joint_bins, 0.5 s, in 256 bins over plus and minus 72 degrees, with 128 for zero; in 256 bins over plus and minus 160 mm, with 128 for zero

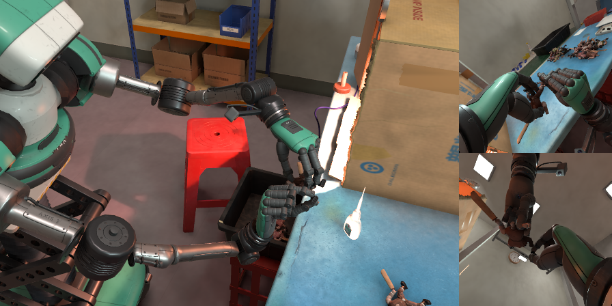R joints 80 6 -96 40 -85 -96 136, 729 -66 931, 87 -14 47, -45 13 88, 0, tips 15 38 124, 16 57 125, 6 45 62, -10 43 56, -22 42 51. L joints 79 19 -41 80 57 -59 0, 709 -5 918, 24 -31 -92, -71 59 -39, 34, tips 15 -22 124, 23 -71 125, 7 -72 125, -10 -43 56, -22 -42 51. Torso joints 126. Camera 650 -642 1493, -12 77 -63, 99 16 1

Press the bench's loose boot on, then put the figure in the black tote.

128 133 126 139 127 129 125 1 128 128 128 128 128 128 128 128 128 128 128 128 128 128 128 128 128 128 128 128 128 128 51 129 127 128 128 128 128 128 128 128 128 128 128 128 128 128 128
